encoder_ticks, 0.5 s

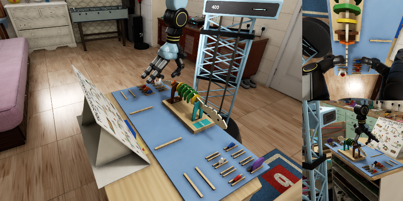R joints 22 48 0 133 12 -7 1, 488 -179 932, 9 -5 -99, 82 -56 10, 43, tips 0 -34 158, 30 124 158, 0 32 160, -30 121 160. Torso joints 728. Base. Camera 1263 129 1348, -74 -38 -56, -46 89 -1
2303,2595,2053,3559,2179,1972,2054,43,0,-34,158,30,124,158,0,32,160,-30,121,160,728,0,0,2048

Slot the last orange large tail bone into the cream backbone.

2440,2660,2048,3468,2102,2042,1995,43,0,-35,158,30,125,157,0,33,161,-30,126,156,728,0,0,2048
